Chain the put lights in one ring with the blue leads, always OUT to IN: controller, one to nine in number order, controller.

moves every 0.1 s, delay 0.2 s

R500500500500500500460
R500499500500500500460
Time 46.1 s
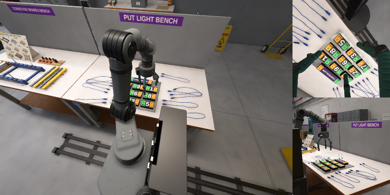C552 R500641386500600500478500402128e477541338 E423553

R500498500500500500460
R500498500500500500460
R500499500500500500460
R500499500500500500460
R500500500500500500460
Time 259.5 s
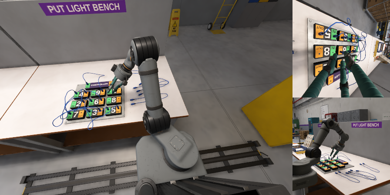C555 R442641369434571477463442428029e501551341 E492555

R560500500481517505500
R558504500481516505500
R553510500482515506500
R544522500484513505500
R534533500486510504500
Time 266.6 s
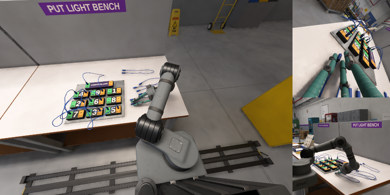C555 R474674364412544480457410490028e528589355 E492555

R500504500
hold
R500503499499499499500
hold
hold
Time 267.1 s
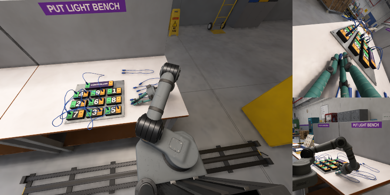C555 R474674365412543479458410489017e528590355 E492555

hold
hold
hold
hold
R500497498
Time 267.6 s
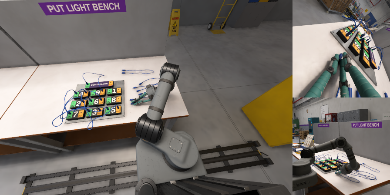C555 R474674365412544479458410490016e528590355 E492555

R499491498501499498500
R495476500503498494500
R491463501506496490500
R486452500510493485500
R482447500513491481500
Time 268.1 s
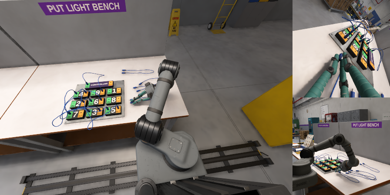C555 R472665365418552479450415484016e521577349 E492555

R477452500514490478500
R473462501514490477500
R469478502515490477500
R465491502516490476500
R462498502517490475500
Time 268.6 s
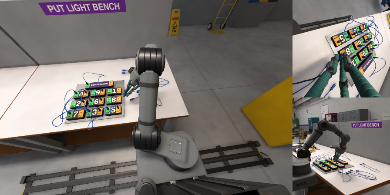C555 R459643365450585485427449454016e497552324 E492555

R461499503518490475500
R461500503518489475500
R461501503517489475500
R462504503517490475500
R464508503516491477500e448528488
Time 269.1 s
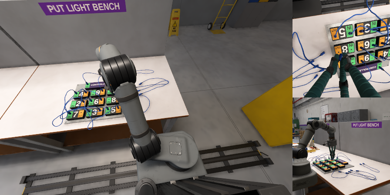C555 R438642367495599509427503431016e472553311 E492555

R470516502515492480500
R477524501512493484500
R486525502508495489500
R494519502504497494500
R499510500501499498500
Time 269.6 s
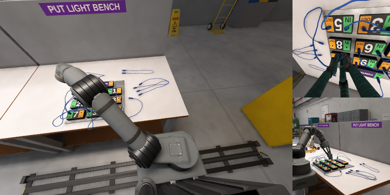C555 R423651367525591534445542428016e450569307 E492555

R500503499
hold
hold
hold
hold
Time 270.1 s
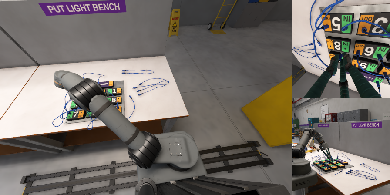C555 R423653367527590535446544428016e448571306 E492555

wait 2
R499505500
R498511501
R497515501
R498517501
R499513500
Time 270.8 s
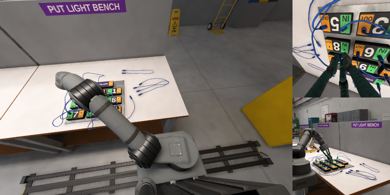C555 R422657368527590535446544428016e447573307 E492555

R500507499
R500502500
hold
hold
R500500500
